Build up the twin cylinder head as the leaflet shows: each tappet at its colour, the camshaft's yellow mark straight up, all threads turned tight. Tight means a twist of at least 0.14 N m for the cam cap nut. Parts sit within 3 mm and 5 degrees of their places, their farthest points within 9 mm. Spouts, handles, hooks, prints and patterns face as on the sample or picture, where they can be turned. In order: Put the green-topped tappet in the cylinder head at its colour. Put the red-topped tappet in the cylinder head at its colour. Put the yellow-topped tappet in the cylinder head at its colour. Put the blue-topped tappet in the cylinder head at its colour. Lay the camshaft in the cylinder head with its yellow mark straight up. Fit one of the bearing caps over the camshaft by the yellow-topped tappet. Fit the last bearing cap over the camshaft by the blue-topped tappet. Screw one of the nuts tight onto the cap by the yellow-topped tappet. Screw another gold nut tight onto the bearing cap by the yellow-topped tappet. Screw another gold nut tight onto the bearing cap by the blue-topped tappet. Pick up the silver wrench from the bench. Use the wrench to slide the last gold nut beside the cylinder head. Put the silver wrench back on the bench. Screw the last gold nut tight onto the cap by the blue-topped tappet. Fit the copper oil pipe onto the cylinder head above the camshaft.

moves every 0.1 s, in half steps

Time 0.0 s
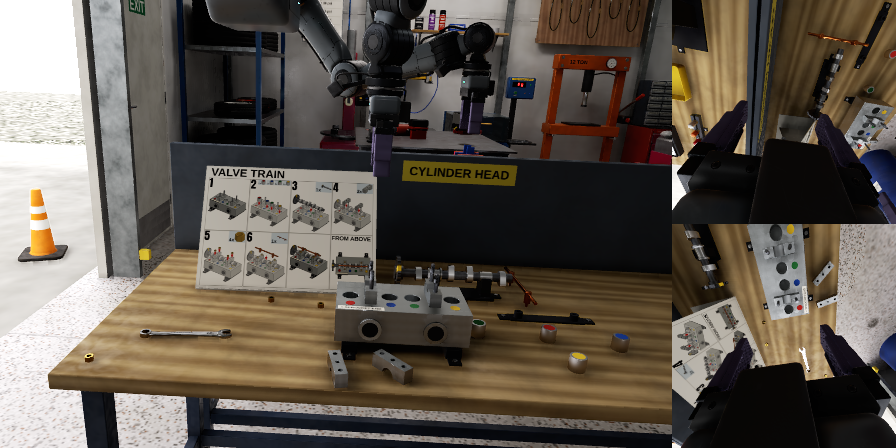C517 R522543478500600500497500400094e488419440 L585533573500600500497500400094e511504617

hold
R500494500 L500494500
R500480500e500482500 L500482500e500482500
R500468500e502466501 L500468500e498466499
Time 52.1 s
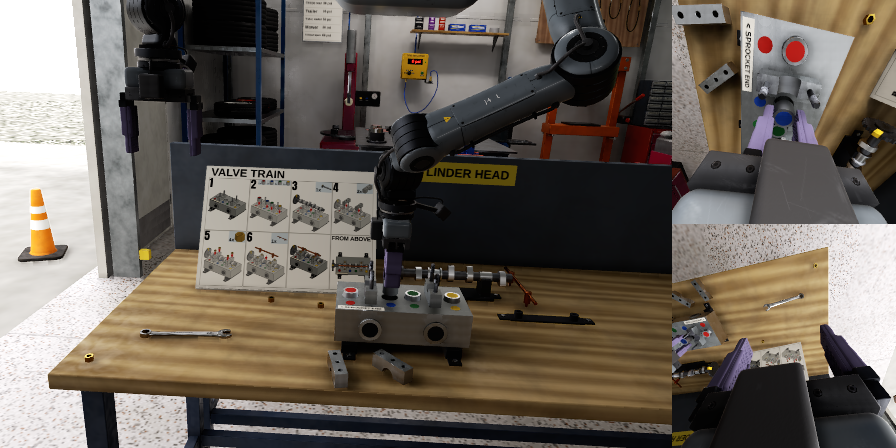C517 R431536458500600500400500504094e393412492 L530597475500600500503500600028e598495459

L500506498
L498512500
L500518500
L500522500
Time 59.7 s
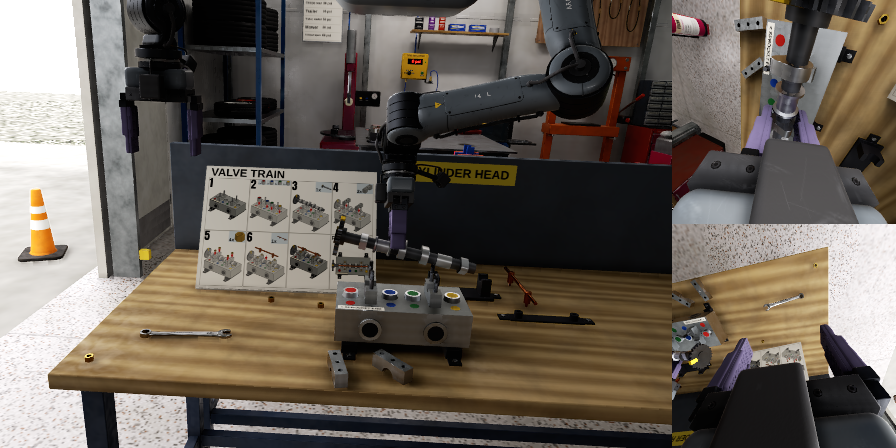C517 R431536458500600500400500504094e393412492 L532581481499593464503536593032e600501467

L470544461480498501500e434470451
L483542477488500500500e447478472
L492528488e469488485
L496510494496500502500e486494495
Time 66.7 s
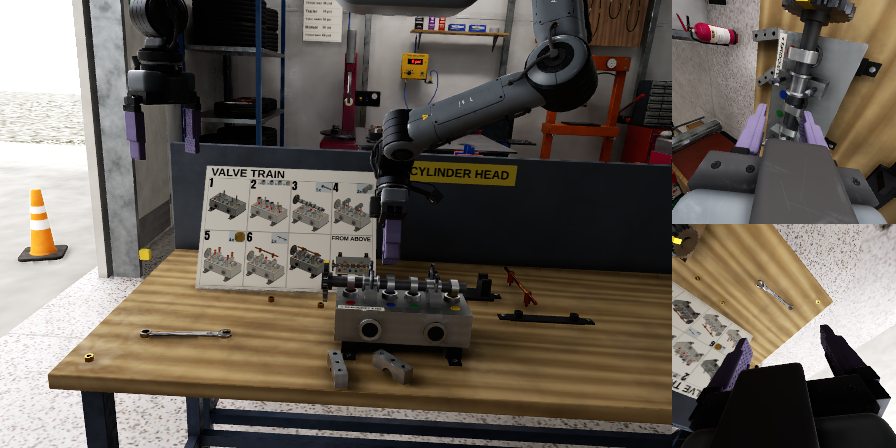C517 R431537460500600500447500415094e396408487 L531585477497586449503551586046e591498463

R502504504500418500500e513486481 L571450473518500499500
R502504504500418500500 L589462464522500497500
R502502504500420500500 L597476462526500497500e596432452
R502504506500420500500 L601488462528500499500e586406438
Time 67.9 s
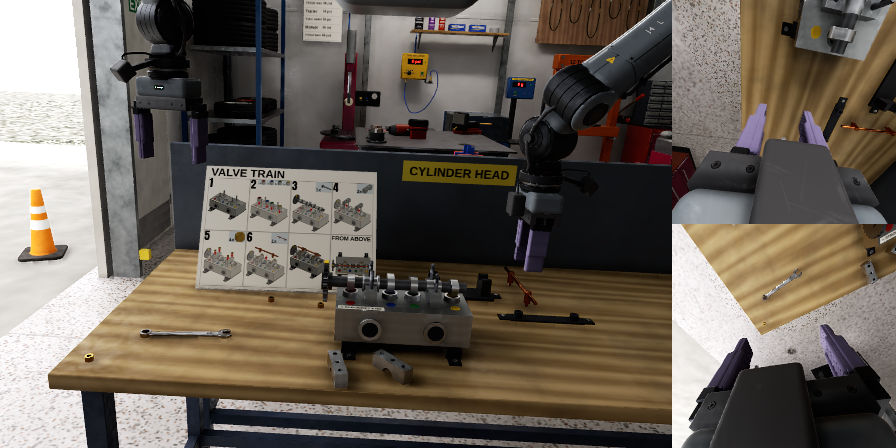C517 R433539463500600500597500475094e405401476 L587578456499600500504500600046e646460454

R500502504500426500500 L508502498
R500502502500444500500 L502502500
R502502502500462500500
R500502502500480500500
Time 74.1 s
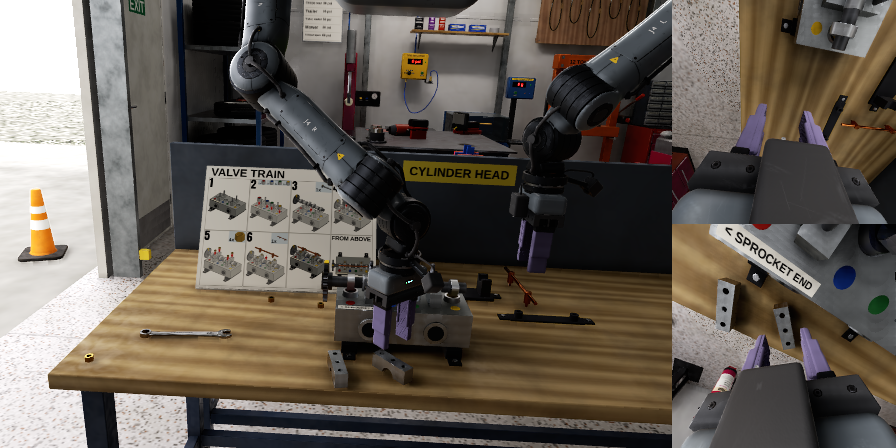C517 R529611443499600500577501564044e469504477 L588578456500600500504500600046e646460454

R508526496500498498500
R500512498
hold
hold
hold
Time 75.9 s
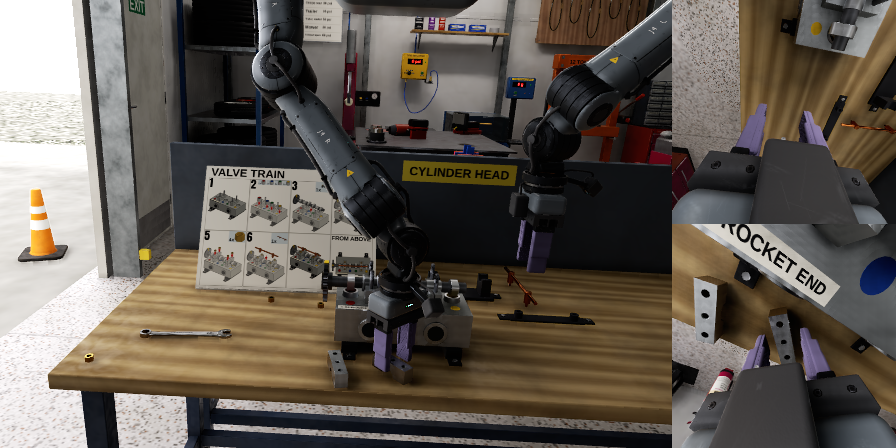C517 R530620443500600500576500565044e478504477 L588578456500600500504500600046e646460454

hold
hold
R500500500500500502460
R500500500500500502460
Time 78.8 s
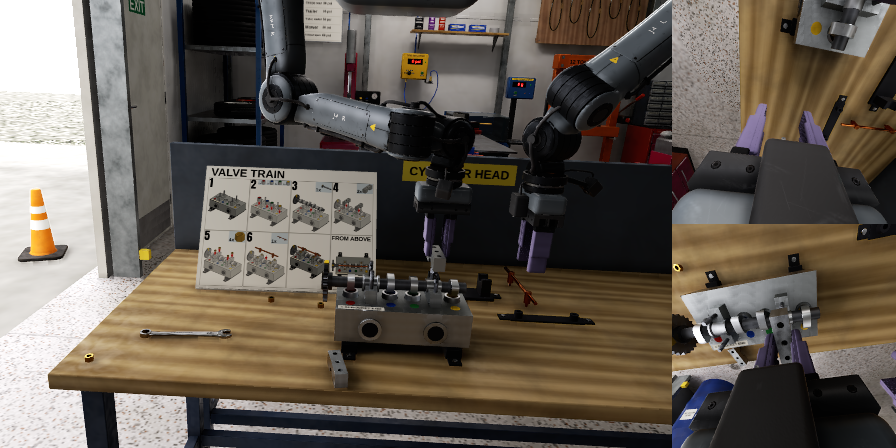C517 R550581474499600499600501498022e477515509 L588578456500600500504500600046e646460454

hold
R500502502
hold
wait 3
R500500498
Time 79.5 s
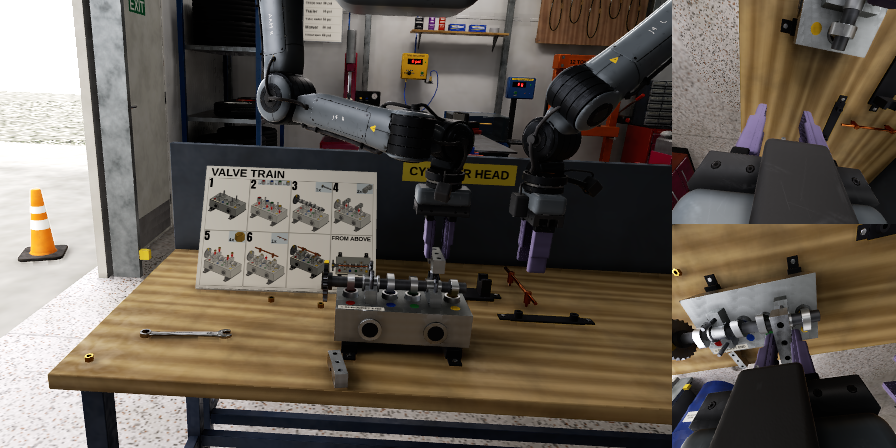C517 R551582475500600500600500497022e476515508 L588578456500600500504500600046e646460454

hold
hold
hold
R502500500
hold
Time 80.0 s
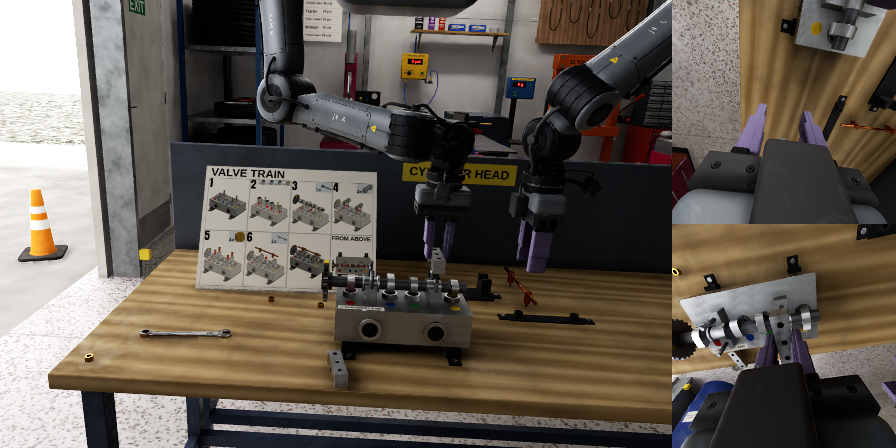C517 R551582474500600500600500497022e476515508 L588578456500600500504500600046e646460454

R502504500
R500508502
R500514502
R500520502
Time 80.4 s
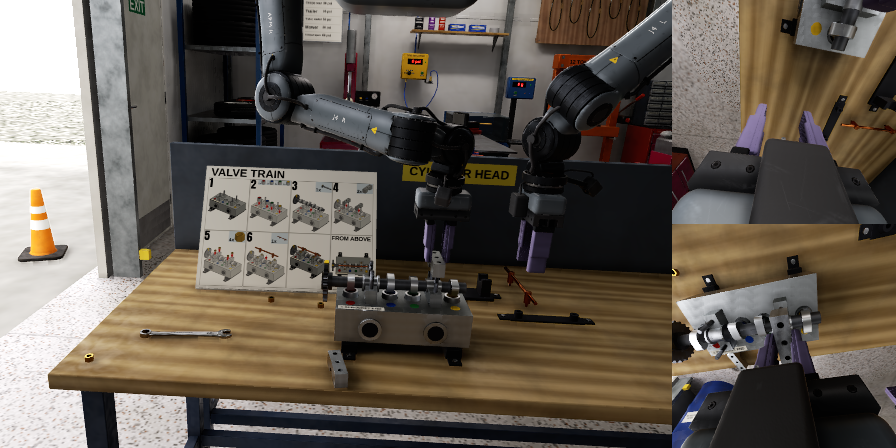C517 R551585475499600500600501497022e476515506 L587578456499600500504500600046e646460454

R502528500
R502532500
R502528500
R502522500
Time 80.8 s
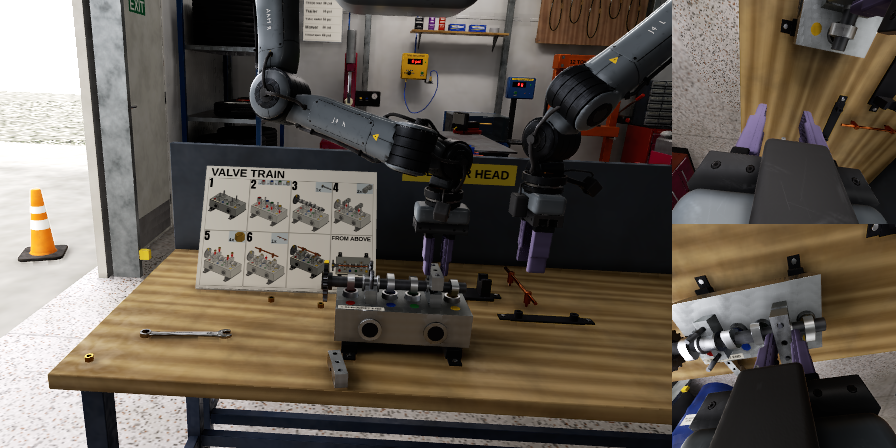C517 R551591475499600500600501497022e474514501 L587578456500600500504500600046e646460454

R502514500
R502506500
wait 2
R502502500500500500512
hold
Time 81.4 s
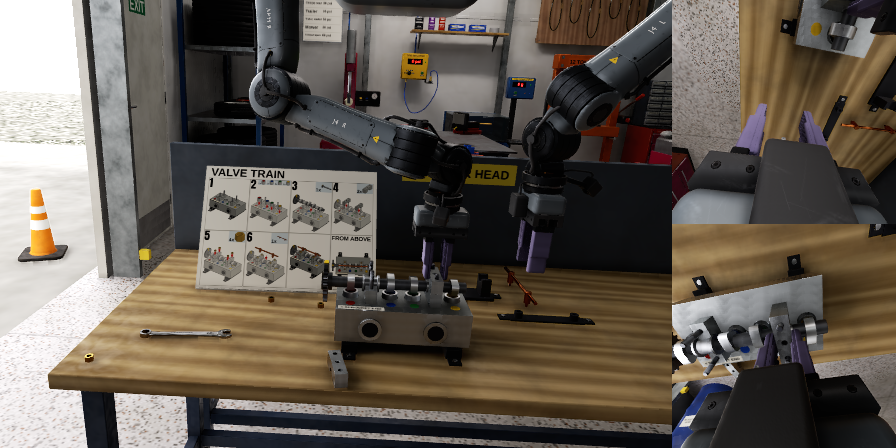C517 R551592475499600500600501497022e474513500 L587578456499600500504500600046e646460454

hold
hold
hold
hold
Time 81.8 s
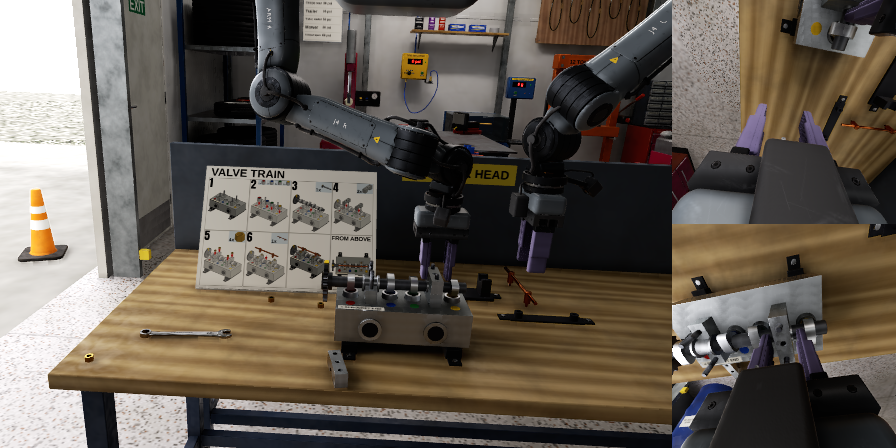C517 R551593475500600500600500497034e474513499 L588578456500600500504500600046e646460454

R498494498
R496484498
R486472491500498500500
R471460477500496500500
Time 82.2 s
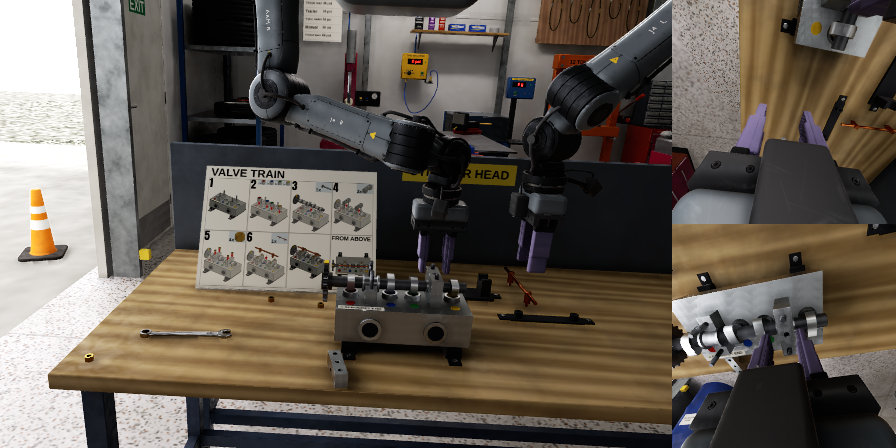C517 R550589474500600500600500497034e473514501 L588578456500600500504500600046e646460454

R448464460500494500500
R430482447500492500500
R419506439500490500510
R419524435500488500500
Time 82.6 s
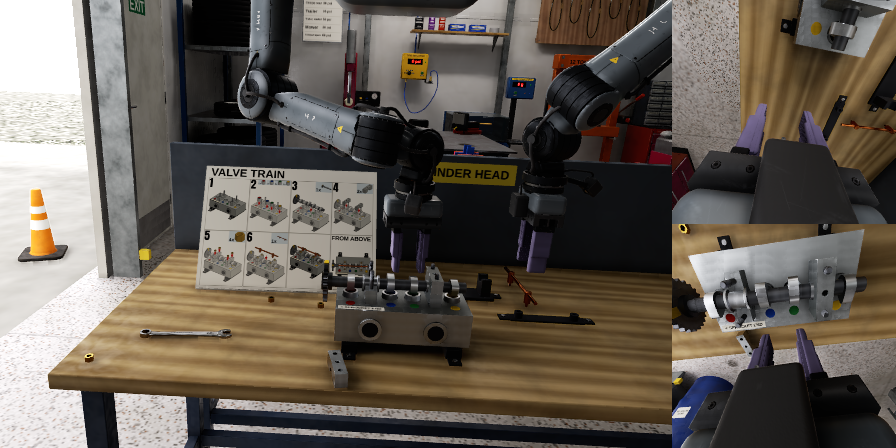C517 R533586461500600500600500505034e468514503 L588578456499600500504500600046e646460454

R419538437500488502500
R422548441500490500500
R428556445502490500500e450480460
R430564445500490500500
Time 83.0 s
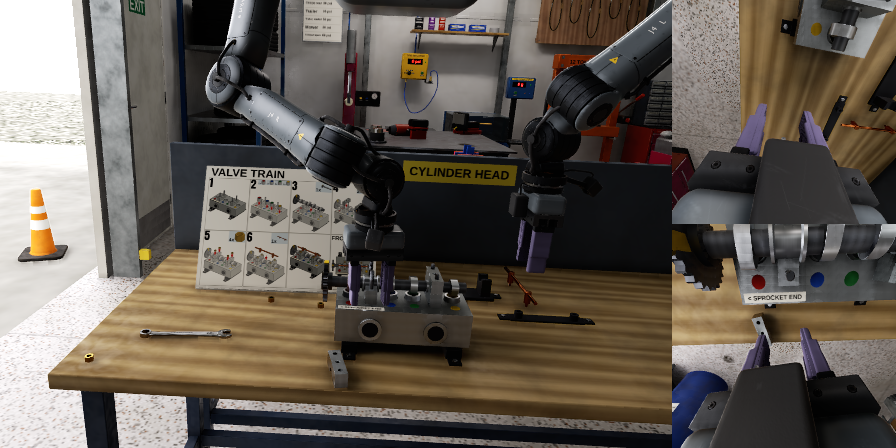C517 R516597448500600501599500513044e455510493 L587578456499600500504500600046e646460454

R440568452500492500500
R448568460500494500500
R465560473
R481544485498498500500
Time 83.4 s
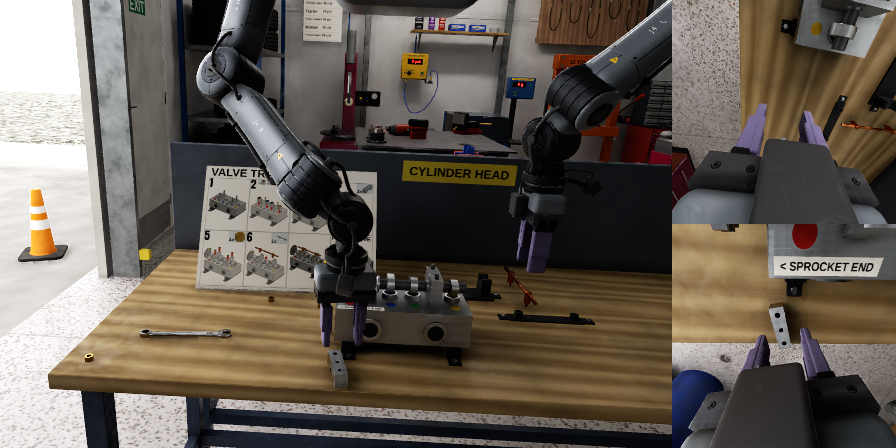C517 R506611440500600501599500517044e453507486 L588578456500600500504500600046e646460454

R494524494
R498508498
hold
hold
hold
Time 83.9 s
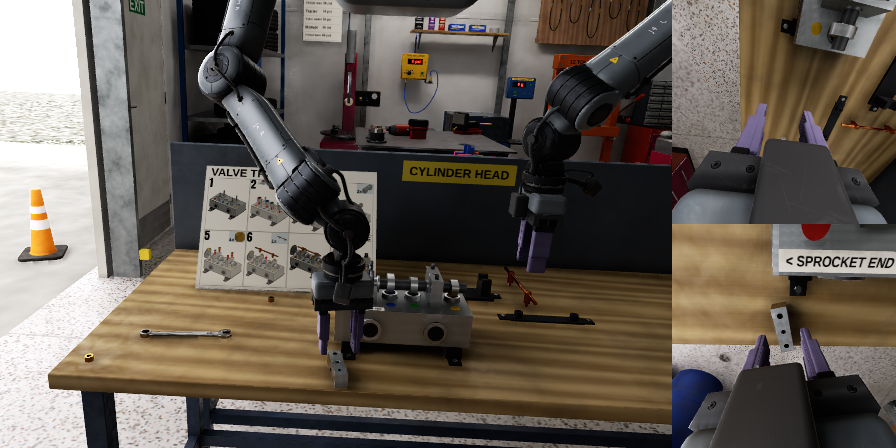C517 R506613440500600500599500517044e454506485 L588578456500600500504500600046e646460454

R500506500
R498514500
R498522500500498498500
R500526500
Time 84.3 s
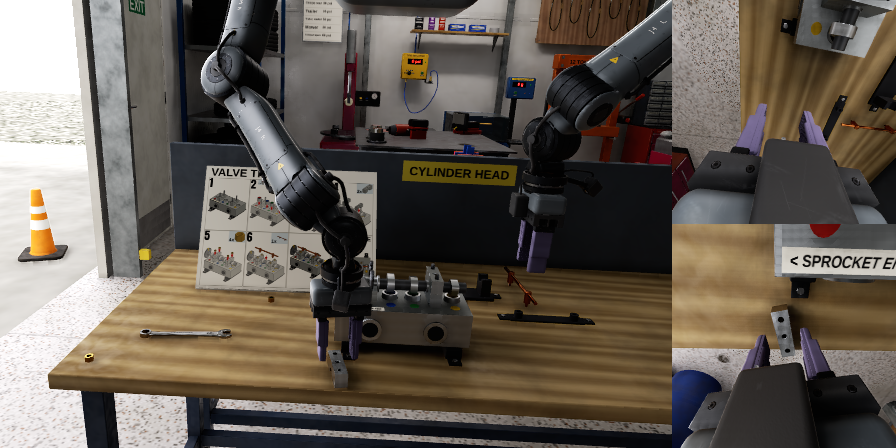C517 R505617440500600500598500518044e455506484 L588578456500600500504500600046e646460454

R500524500
R500518500
R500510500
R500504500
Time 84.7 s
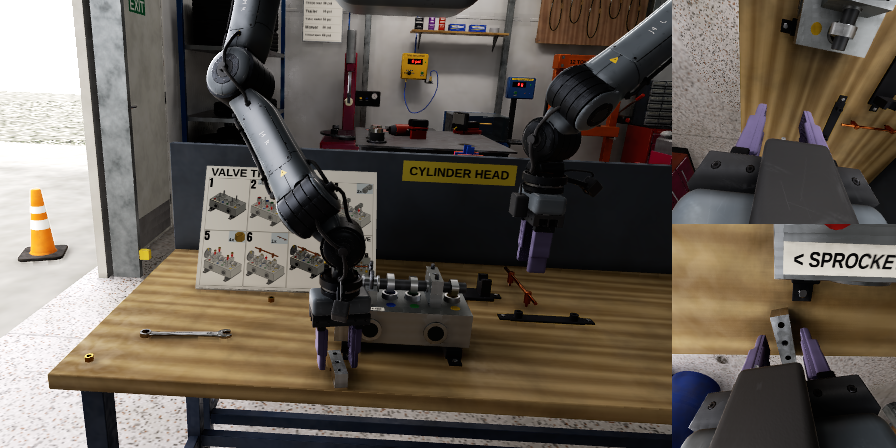C517 R505620440500600500598500518044e458507483 L588578456500600500504500600046e646460454

hold
hold
R500500500500500500460
R500500500500500500460
R500500500500500500460
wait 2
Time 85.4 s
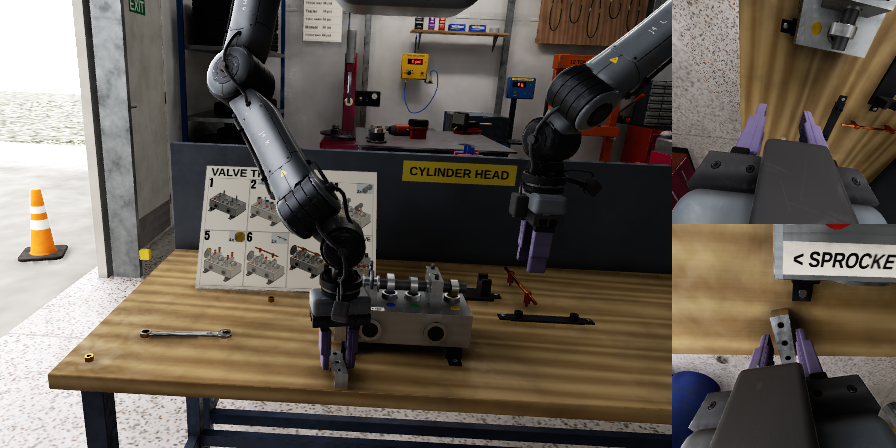C517 R506620440500600500598500518025e458507483 L588578456500600500504500600046e646460454

R500500500500500500467
hold
hold
R500498500
R500492500
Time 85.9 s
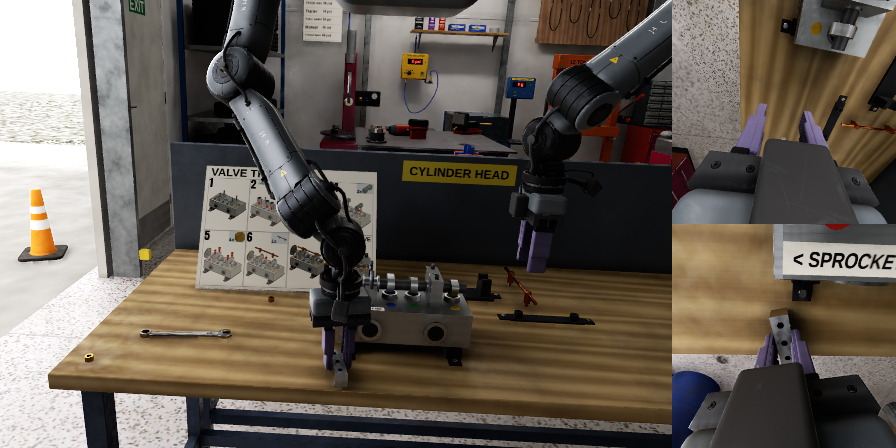C517 R506620440500600500598500518022e458507483 L588578456500600500504500600046e646460454

R500480500
R500458502
R502436504502502500500
R504414512e465502525
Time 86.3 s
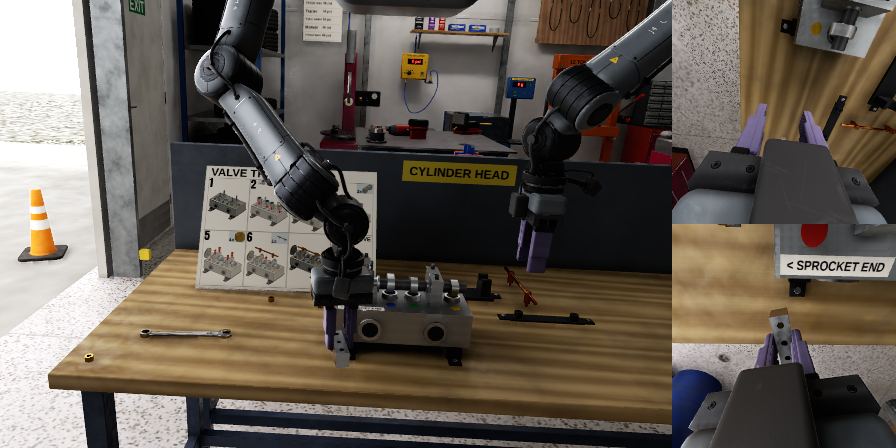C517 R506611440500600500598500517022e452506485 L588578456499600500504500600046e646460454

R509402518500504500500
R513402531500506500500
R516408539502506500500
R513438535502506502500
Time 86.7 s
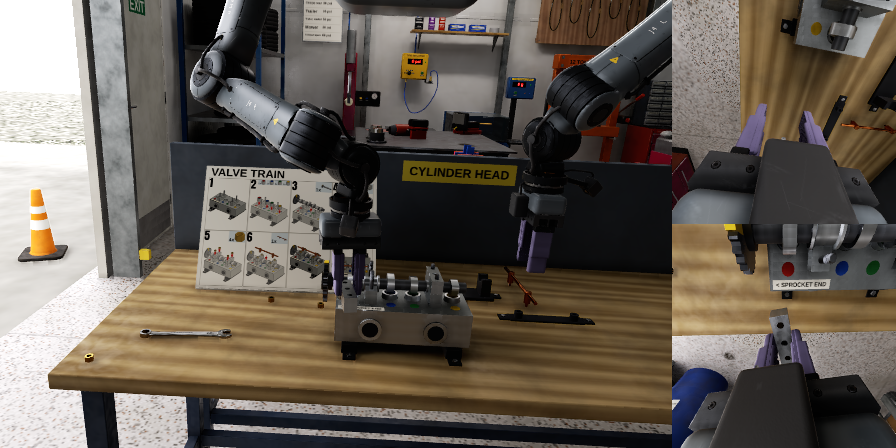C517 R508590447501600500599499514022e448508493 L588578456499600500504500600046e646460454

R511470526500504502500
R511482522500504500500
R509482520502504500500
R509482520502504500500
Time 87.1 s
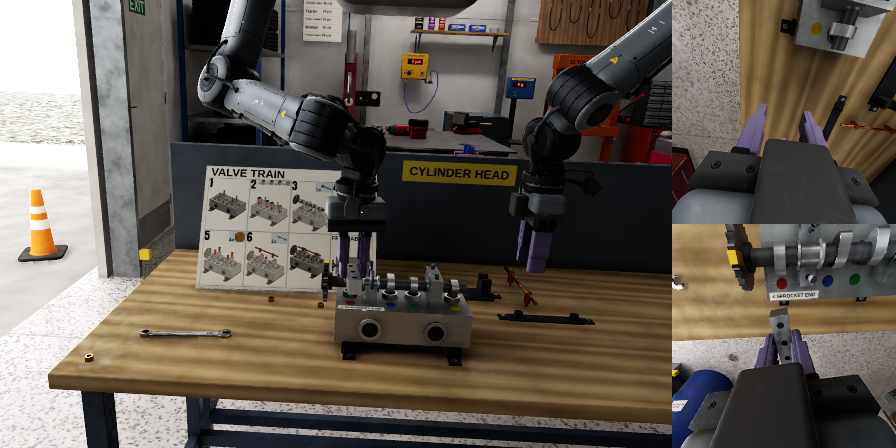C517 R511584452500600500599500511022e450510496 L588578456499600500504500600046e646460454

R519478515498502498500e493490472
R519478517498502498500e461460418
R512482540502508502500e460450410
R519482573504514502500e485464437
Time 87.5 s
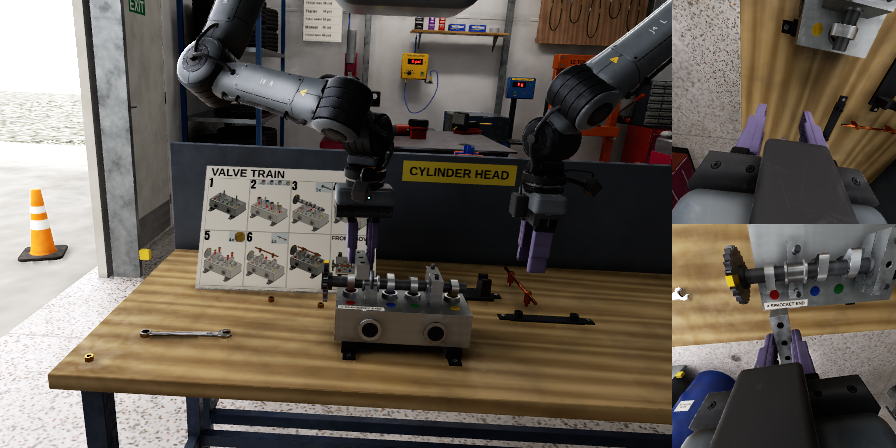C517 R514579459500600499600500505022e445504484 L587578455499600500504500600046e646460454

R532490589502514500500e502480460
R531508581502512500500e513490473
R522518555502510500500e515496485
R513518529e510498492
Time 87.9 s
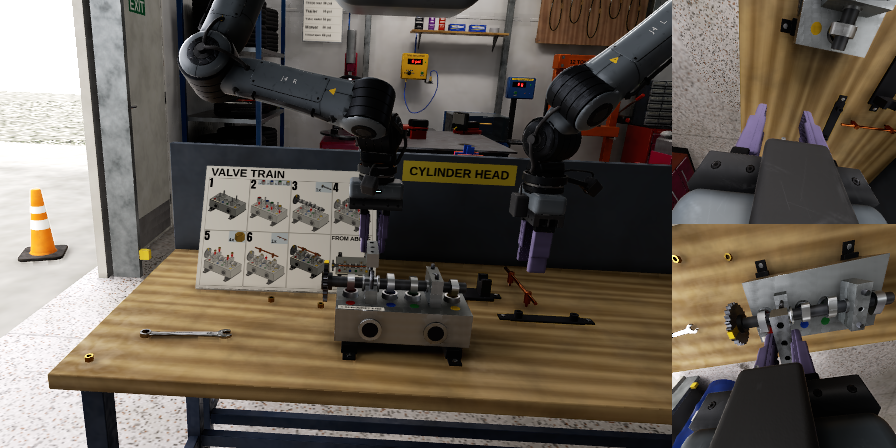C517 R520581475500600500600500497022e447501478 L588578456500600500504500600046e646460454

R505512514500502500500e504498496
hold
hold
hold
R500502500
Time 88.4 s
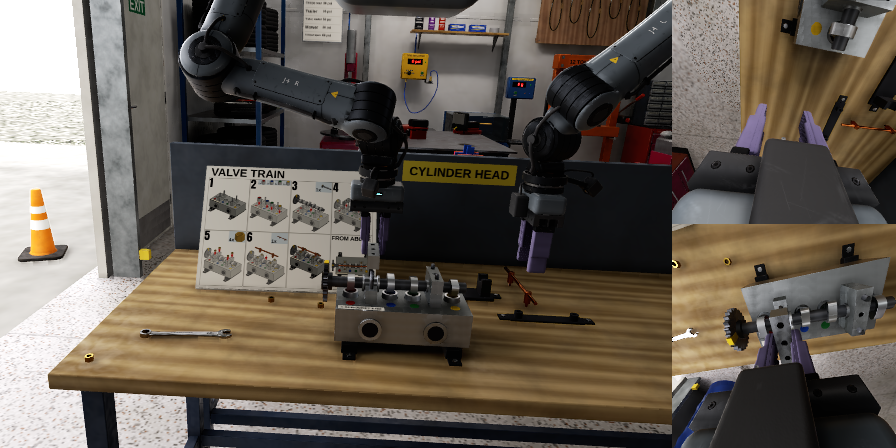C517 R521582476500600500600500497022e447501477 L588578456500600500504500600046e646460454

R500504500
R500506500
R500510498
R500520500
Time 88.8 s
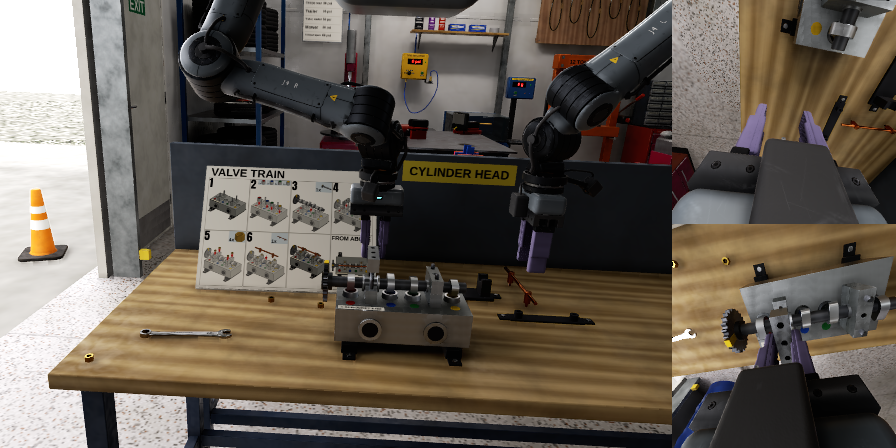C517 R521584475500600500600500497022e447501478 L588578456500600500504500600046e646460454

R500528500
R502532500
R502532500
R502526500
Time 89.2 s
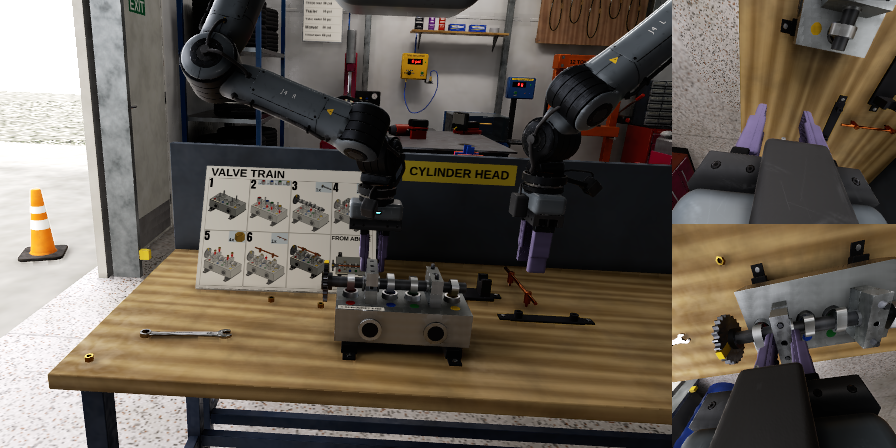C517 R521590475500600500600500497022e447501478 L587578456500600500504500600046e646460454

R500518500
R502510500
hold
hold
R502504500500500500512
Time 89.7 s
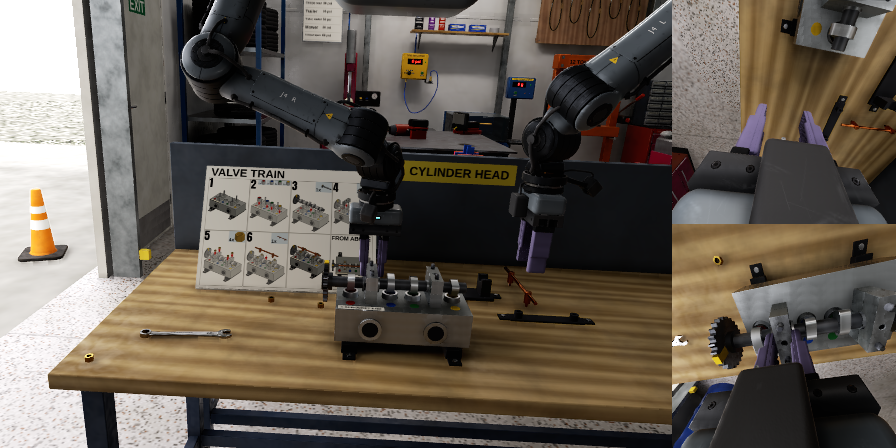C517 R521593475500600500600500497022e447502479 L587578456499600500504500600046e646460454

hold
hold
hold
R498498500
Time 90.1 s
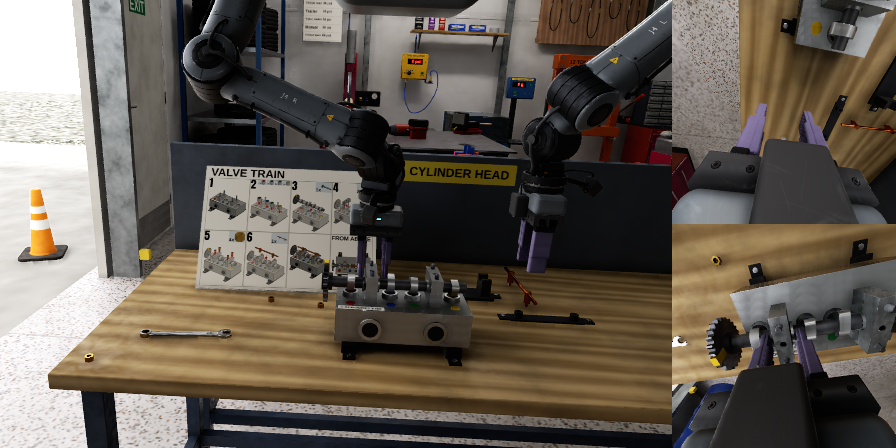C517 R521593475500600500600500497034e448502479 L588578456500600500504500600046e646460454

R496488498500498500500
R490478496500496500500
R472464493500492500500
R449452488500486500500
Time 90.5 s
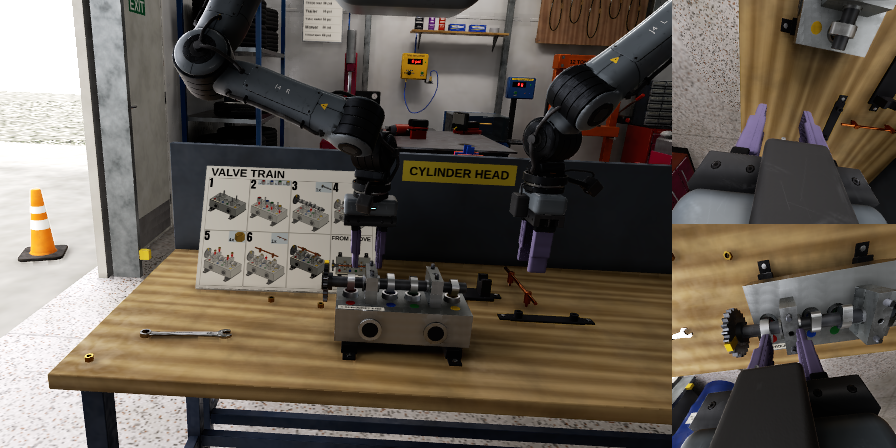C517 R517587475500600500600500502034e444500478 L588578456500600500504500600046e646460454

R425456479500476500500
R409468476500470500500
R399484474500468500500
R395496474500466500500
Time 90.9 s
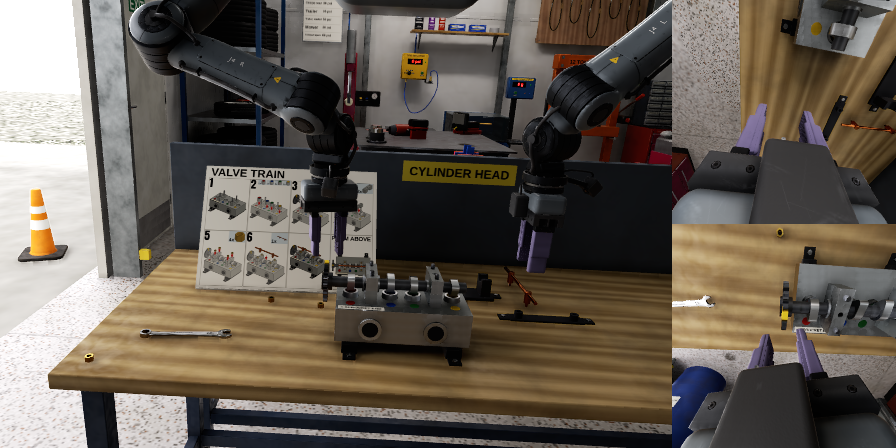C517 R496581469500600500597500524034e427490477 L588578456499600500504500600046e646460454

R393506472500466500500
R395512472500466500500
R395516472500466500500
R397518472500466500500
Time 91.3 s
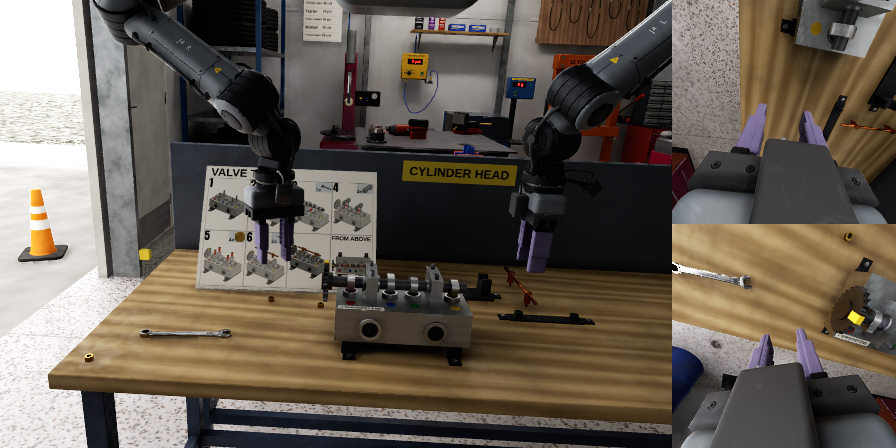C517 R472584463500600500587500549034e411478483 L588578456499600500504500600046e646460454

R395522474500466500500
R397526474500466500500
R397528472500466500500
R399530474500466500500
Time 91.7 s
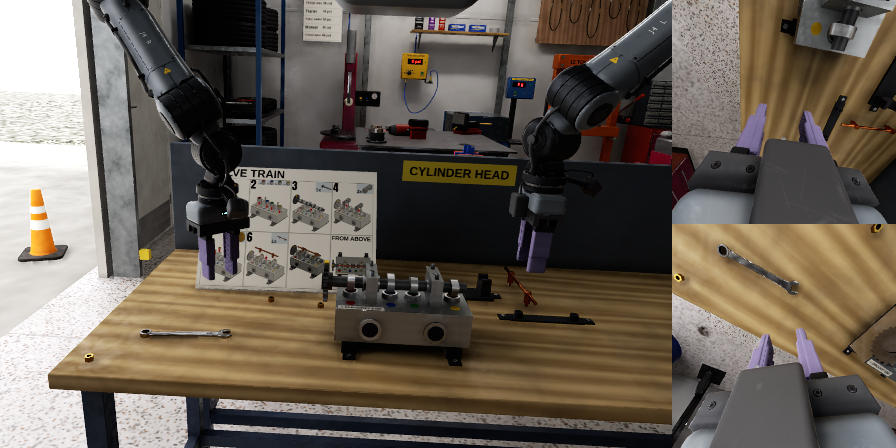C517 R449590457500600500572500569034e403470488 L588578456499600500504500600046e646460454

R399532474500466500500
R401534474500468500500
R401538474498468500500
R401540476498468500500
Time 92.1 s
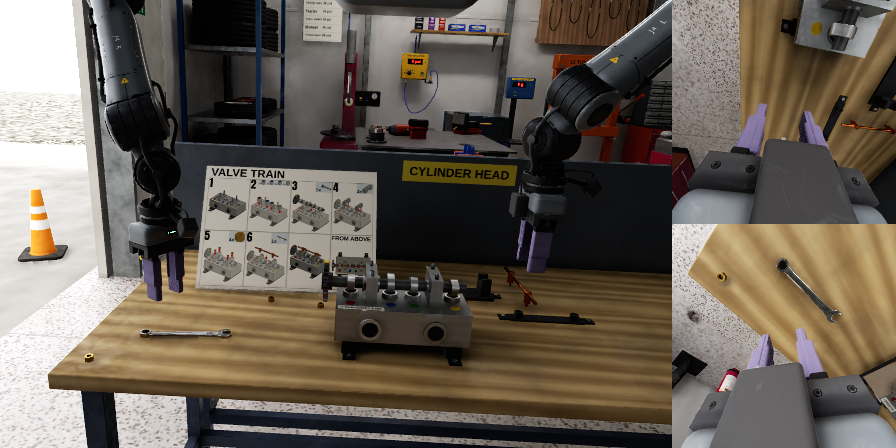C517 R427598451500600500553500585034e401468489 L588578456500600500504500600046e646460454

R403544476500468500500
R407546474500468500500
R411552478500470500500
R417556481500474500500
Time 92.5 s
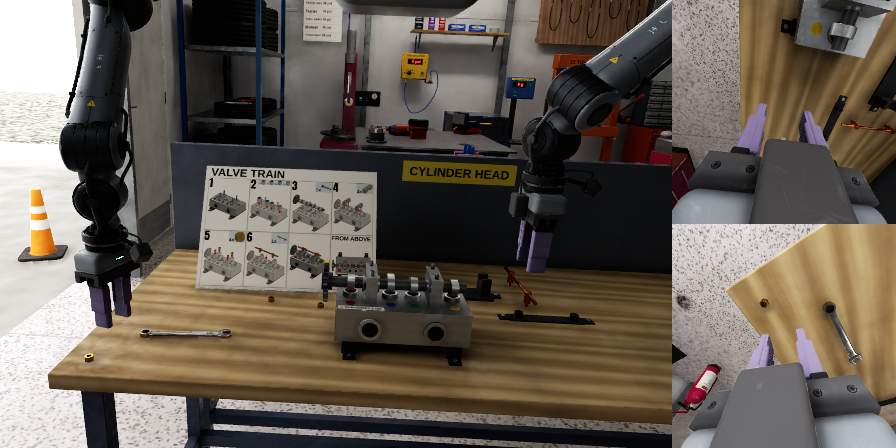C517 R407609446501600501531499595034e406473485 L587578456500600500504500600046e646460454

R435556485500480502500
R453548488498486502500e559546470
R474532493498492502500e543530478
R488514494
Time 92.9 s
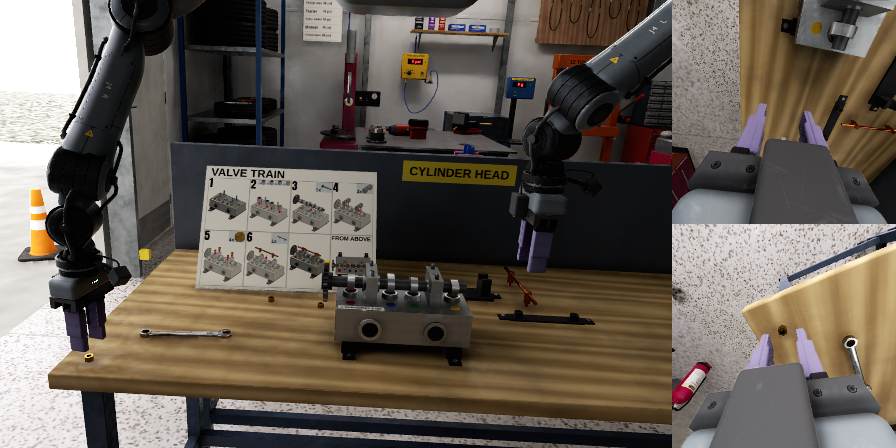C517 R398618444500600500522500598034e417483479 L588578456500600500504500600046e646460454

R496506498500500500500
hold
hold
hold
R498506502
